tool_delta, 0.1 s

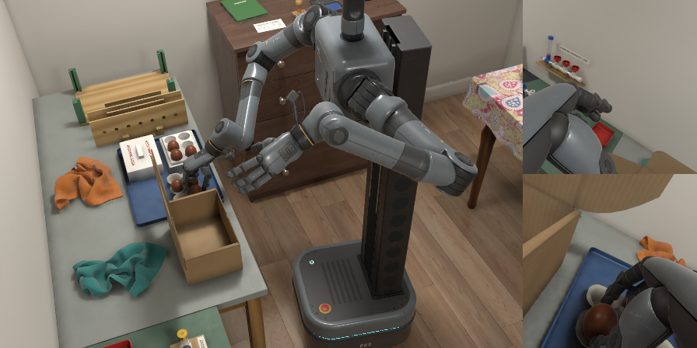R -305 1402 1453, -12 97 -21, -97 -16 -17, 22, tips 17 19 124, 26 72 125, 6 43 75, -13 41 67. L -98 970 1083, -75 57 34, 42 1 91, 96, tips 17 13 122, 29 -106 123, 6 -107 125, -18 -107 121. Base. Camera 1456, -4 68 73, 100 6 0

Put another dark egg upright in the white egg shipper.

R500500500500500500485t501510498i499489497m500500497r500500497 L500500500 B500500500
